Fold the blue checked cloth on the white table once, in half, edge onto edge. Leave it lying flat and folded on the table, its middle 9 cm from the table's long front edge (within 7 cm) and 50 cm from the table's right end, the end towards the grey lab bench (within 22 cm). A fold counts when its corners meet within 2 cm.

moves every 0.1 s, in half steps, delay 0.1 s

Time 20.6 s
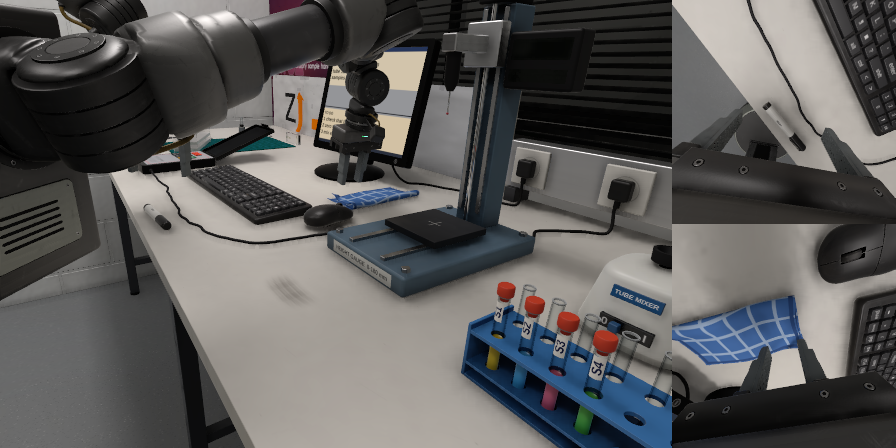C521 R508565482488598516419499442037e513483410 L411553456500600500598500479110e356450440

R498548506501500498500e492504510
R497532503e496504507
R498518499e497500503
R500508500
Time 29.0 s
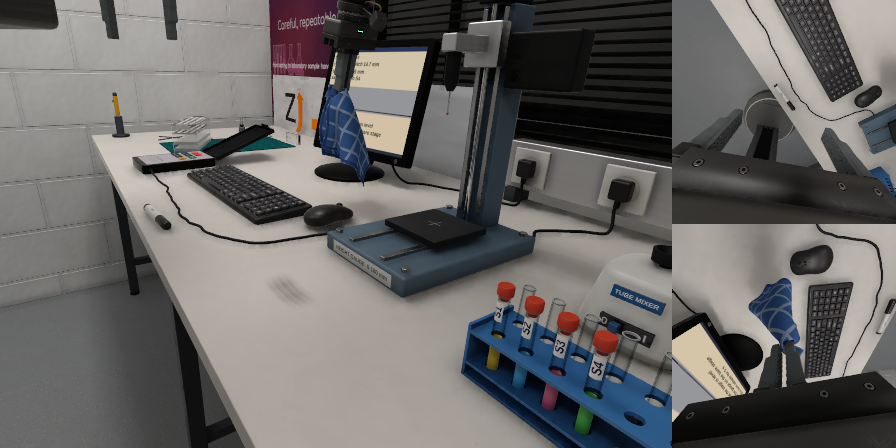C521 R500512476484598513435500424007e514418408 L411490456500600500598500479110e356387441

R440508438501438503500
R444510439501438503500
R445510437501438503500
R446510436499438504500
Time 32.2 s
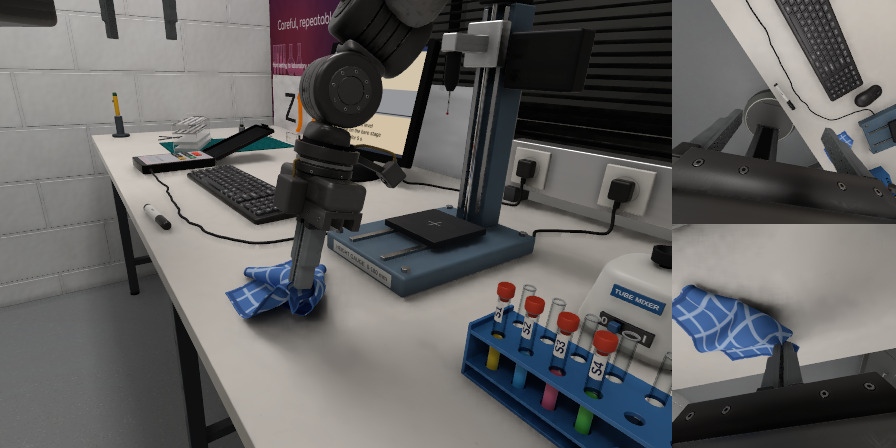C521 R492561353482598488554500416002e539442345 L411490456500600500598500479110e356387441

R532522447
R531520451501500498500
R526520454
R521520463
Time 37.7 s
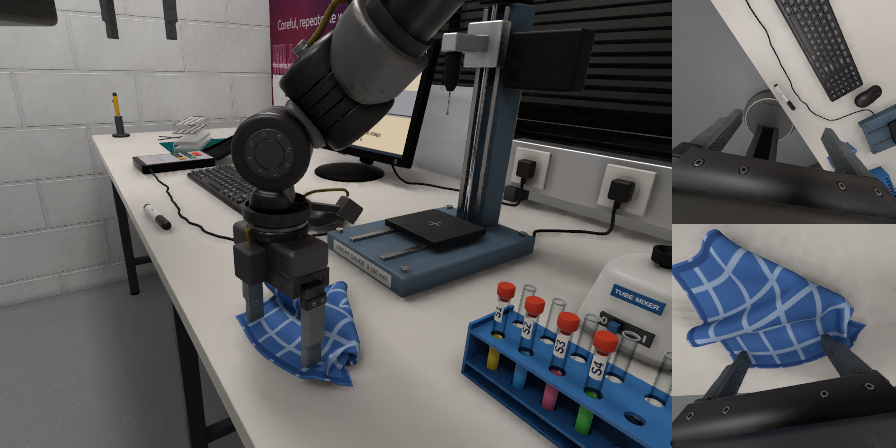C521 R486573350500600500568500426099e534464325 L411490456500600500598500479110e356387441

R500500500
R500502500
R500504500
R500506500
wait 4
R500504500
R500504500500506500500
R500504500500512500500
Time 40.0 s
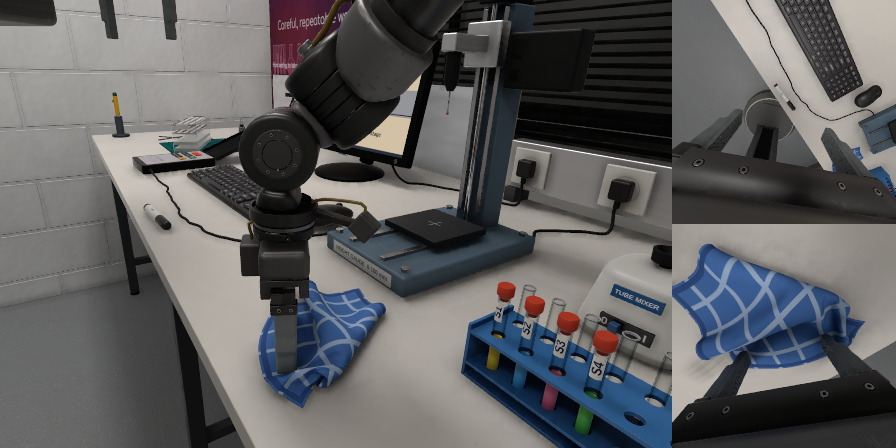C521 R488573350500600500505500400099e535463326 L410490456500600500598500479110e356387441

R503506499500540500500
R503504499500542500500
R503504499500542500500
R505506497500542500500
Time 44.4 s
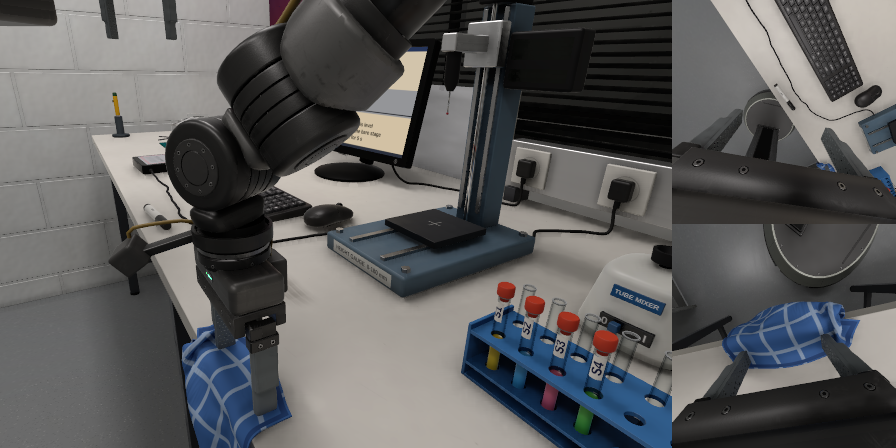C521 R478573335500600500446500584099e532465317 L410490456500600500598500479110e356387441

hold
hold
hold
hold
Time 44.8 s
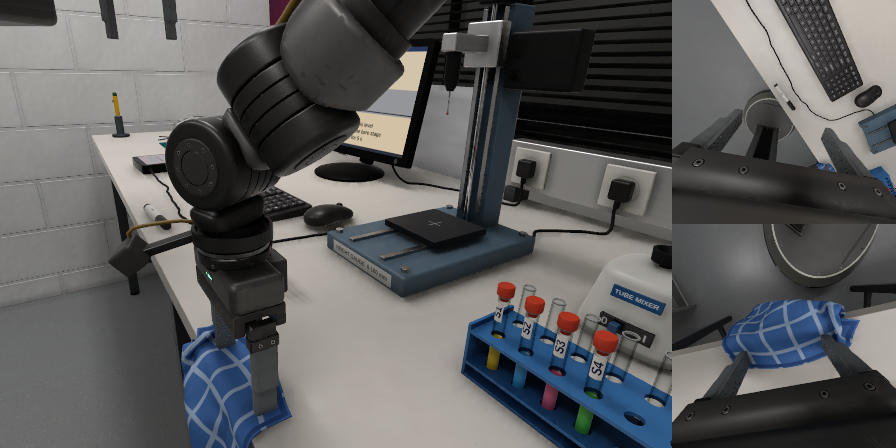C521 R478573335500600500446500584099e532465317 L410490456500600500598500479110e356387441

hold
hold
hold
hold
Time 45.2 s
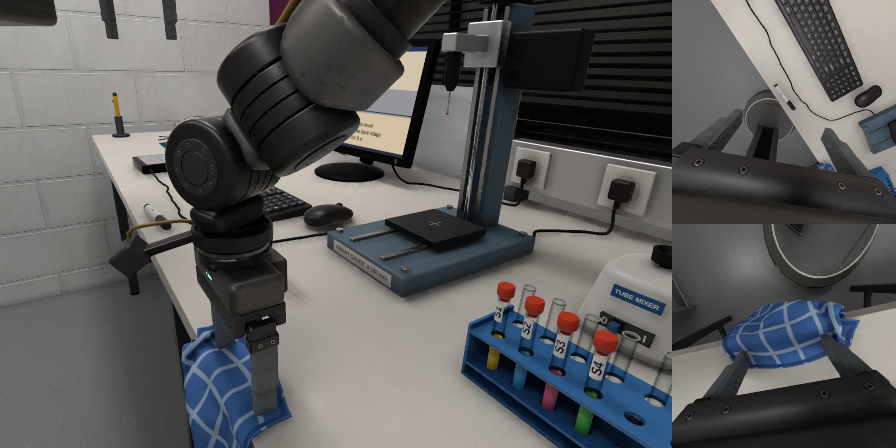C521 R478573335500600500446500584099e532465317 L410490456500600500598500479110e356387441

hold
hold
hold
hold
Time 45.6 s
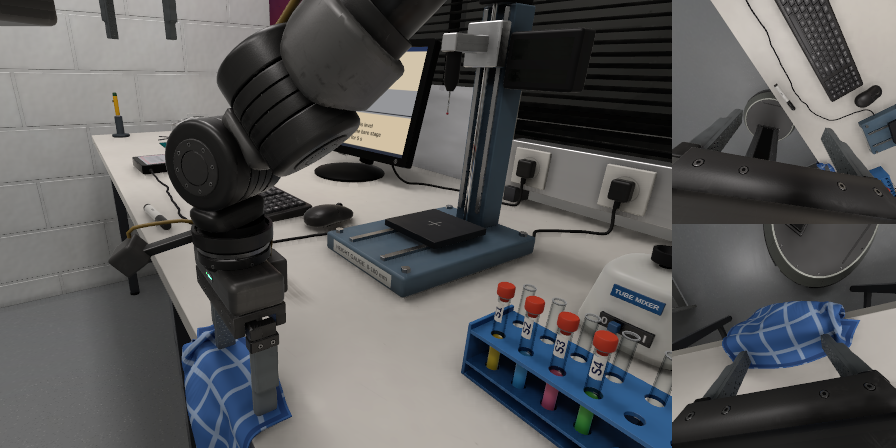C521 R478573335500600500446500584099e532465318 L410490456500600500598500479110e356387441

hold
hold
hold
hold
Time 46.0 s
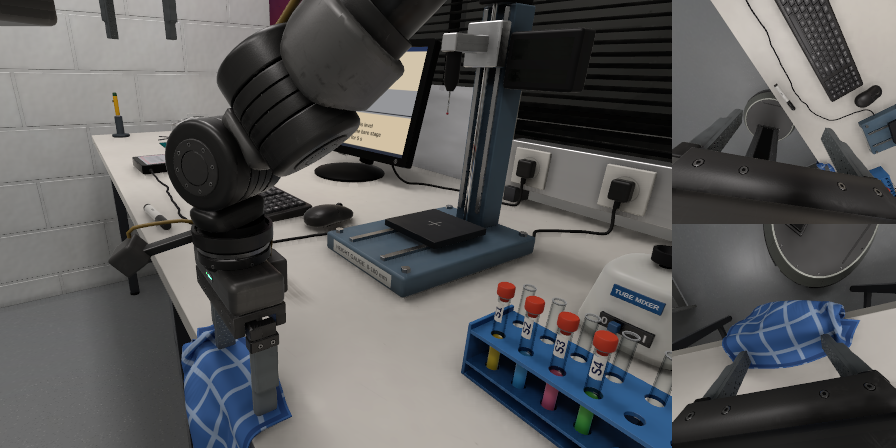C521 R478573335500600500446500584099e532465318 L410490456500600500598500479110e356387441

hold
R501504498
R505504497
R511504493
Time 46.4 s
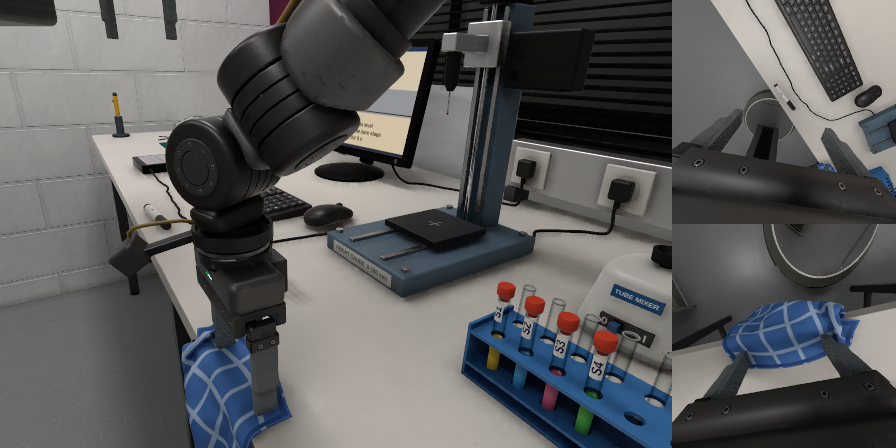C521 R478573335500600500446500584099e532465318 L410490456500600500598500479110e356387441

R518506491
R525506489
R532506487
R536506487
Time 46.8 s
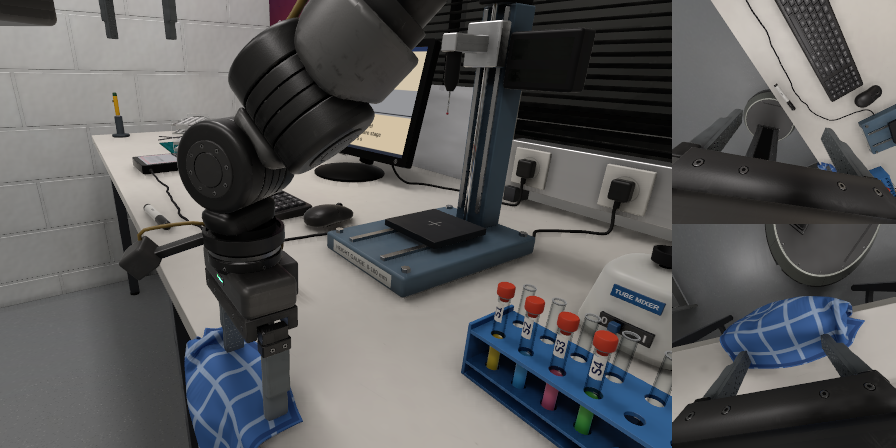C521 R482573333500600500446500584099e533461321 L410490456500600500598500479110e356387441

R538506487
R539506490
R539506492
R537506496
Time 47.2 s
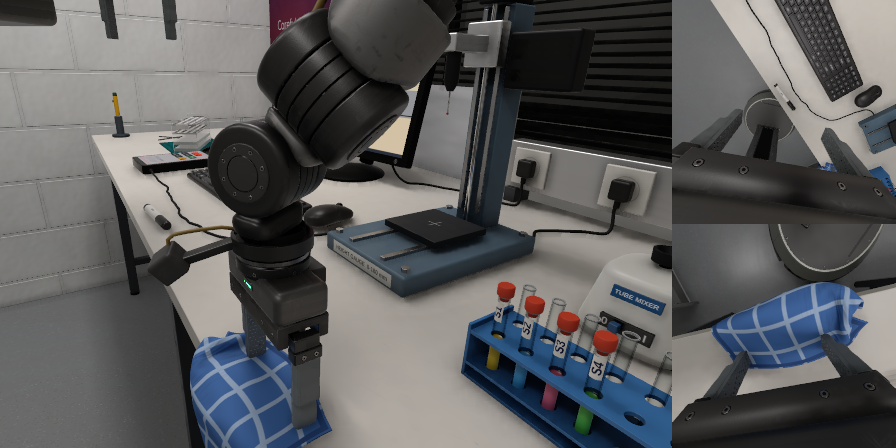C521 R489573331500600500446500584099e536457326 L410490456500600500598500479110e356387441

R538506500
R540506501
R540506501
R539506502
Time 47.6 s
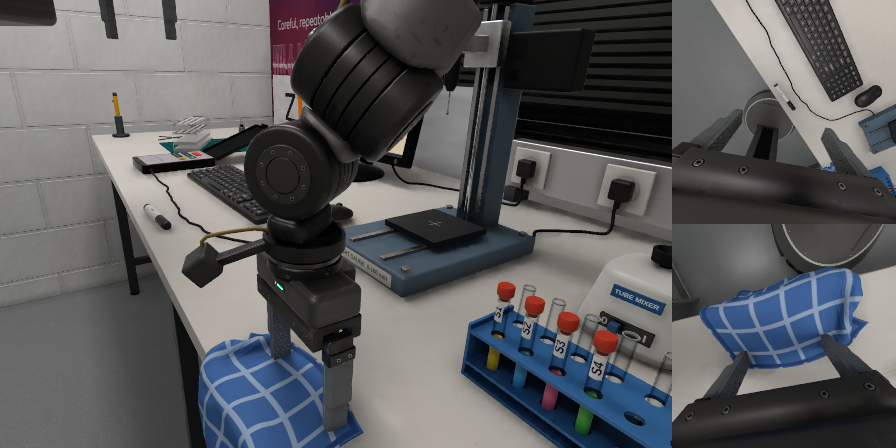C521 R496573331500600500446500584099e537453331 L410490456500600500598500479110e356387441

R539506502
R541506503500500500500
R541506503
R539506502
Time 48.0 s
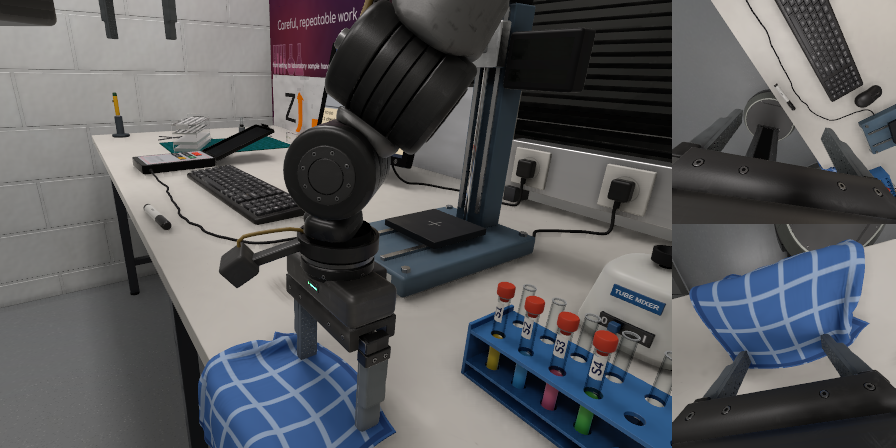C521 R503573332500600500446500584099e538449335 L410490456500600500598500479110e356387441

R539506502
R539506502
R539506502
R537506502
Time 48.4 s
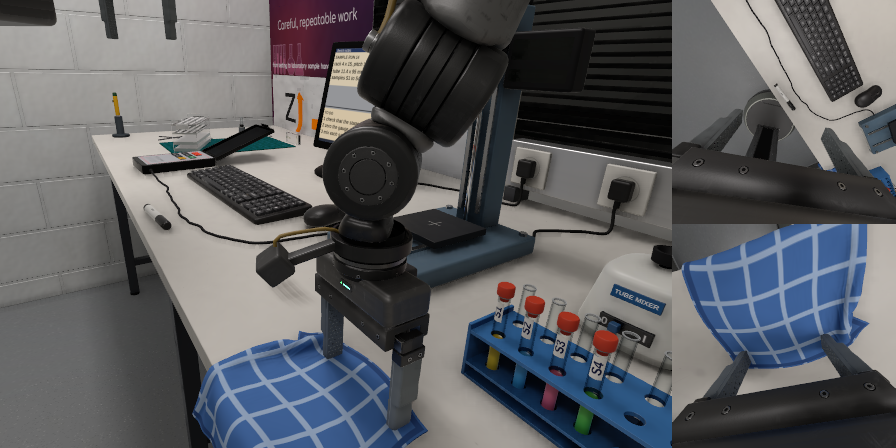C521 R510573332500600500446500584099e539447339 L410490456500600500598500479110e356387441

R535506501
R529506501
R523506501
R515506501
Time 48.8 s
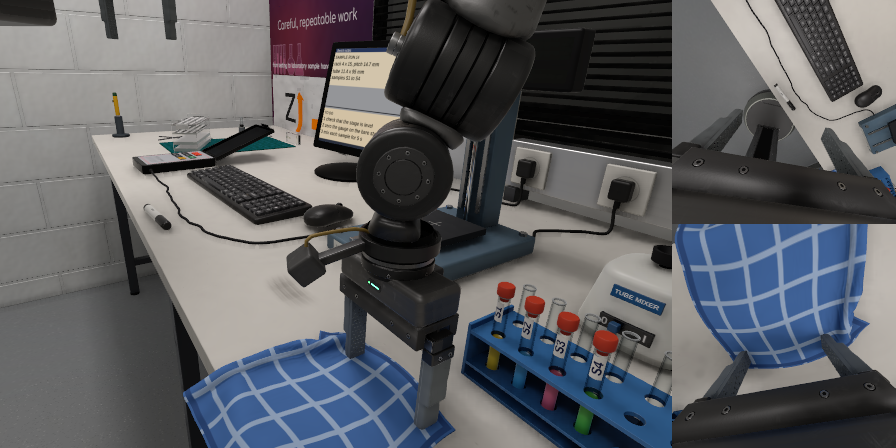C521 R515573332500600500446500584099e539445341 L410490456500600500598500479110e356387441

hold
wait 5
R503498499
R502490501500500500497
R499478502500496500500
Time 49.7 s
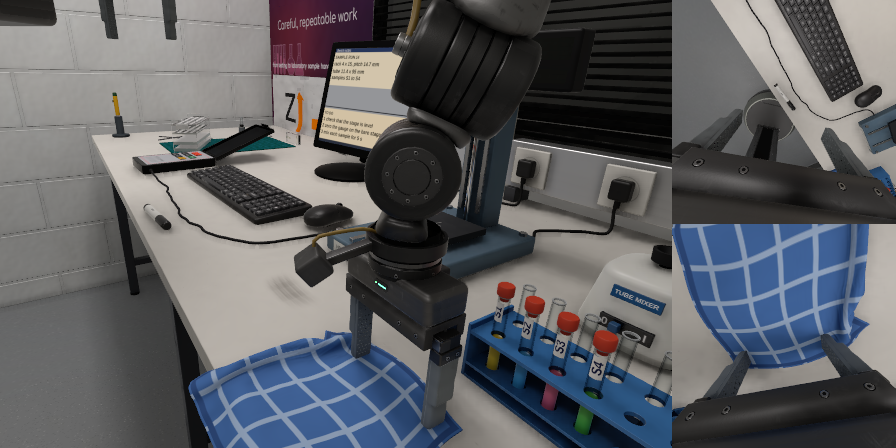C521 R516573332500600500446500584099e539444342 L410490456500600500598500479110e356387441

R494464504500488500494e499470521
R484460510500472500500e499468521
R475462519500452500492
R464468526500434500500
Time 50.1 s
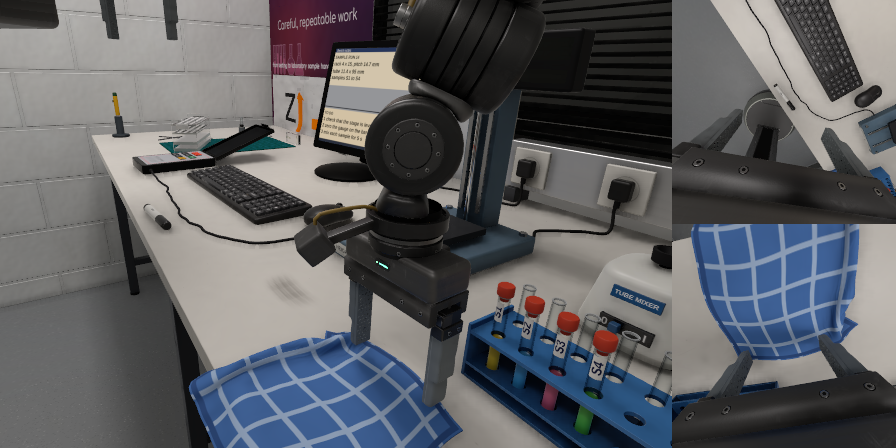C521 R514567334500600500436500576086e539439346 L411490456500600500598500479110e356387441

R461474529500420500493
R463480530500414500500
R468484525500412500494
R475490517500412500500
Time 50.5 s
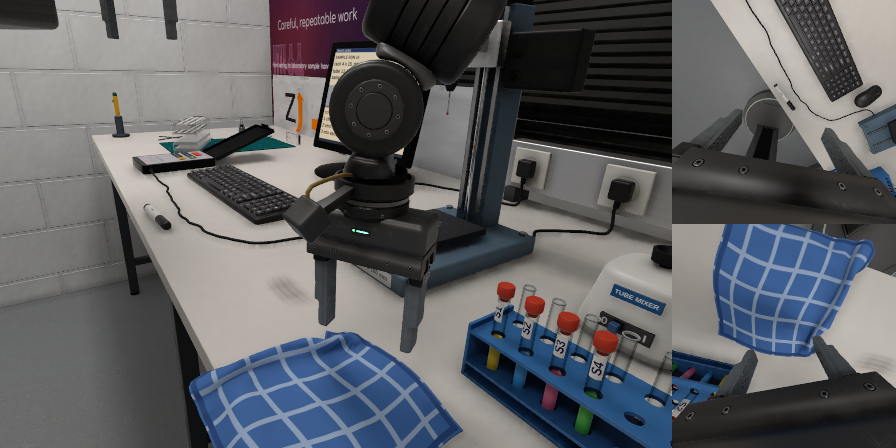C521 R507562339500600500405500533072e539437349 L411490456500600500598500479110e356387441

R482494511500412500494
R487496508502412501500
R489498507500412500494e501504504
R489498507500412500500
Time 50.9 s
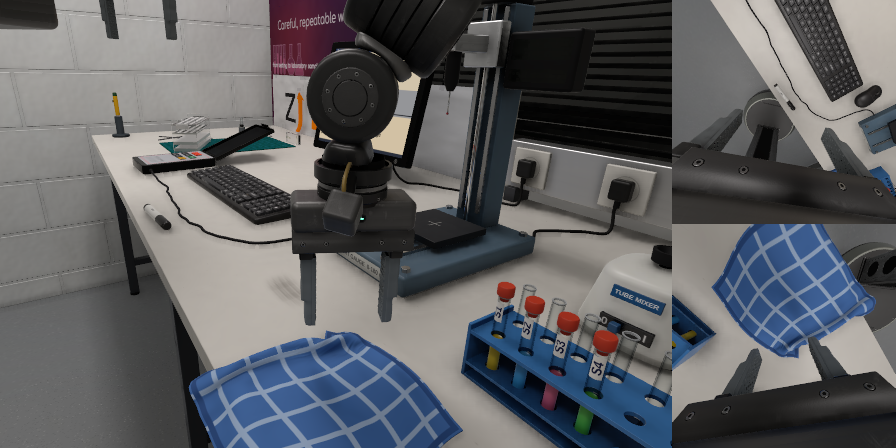C521 R504560342500600500404500473060e539437348 L411490456500600500598500479110e356387441

R489498507500412500494
R489498507500412500500
R489498507500414500495
R491498508500418500500
